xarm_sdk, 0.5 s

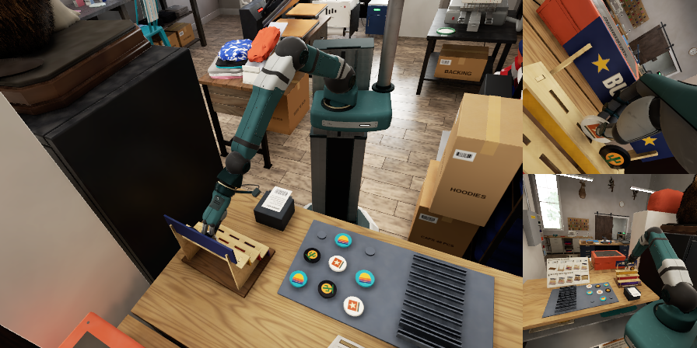R 691 -341 1070, 15 -30 -94, 95 -23 23, 2, tips 15 39 125, 24 57 125, 7 56 125. Base. Camera 1194 41 1845, -69 -26 -68, -23 96 -13
arm.set_servo_cartesian([691.2, -340.9, 1070.4, 166.4, 14.6, 73.0])
arm.set_gripper_position(22)
arm.move_thumb(15.1, 39.0, 124.8)
arm.move_index(23.7, 56.8, 125.3)
arm.move_middle(6.7, 56.1, 125.5)
base.move(0.0, 0.0, 0.0)

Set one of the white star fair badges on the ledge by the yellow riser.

arm.set_servo_cartesian([690.0, -340.4, 1066.7, 166.4, 14.6, 73.0])
arm.set_gripper_position(4)
arm.move_thumb(16.0, 47.2, 122.5)
arm.move_index(23.0, 53.4, 124.1)
arm.move_middle(6.3, 51.2, 123.5)
base.move(0.1, 0.0, 0.0)
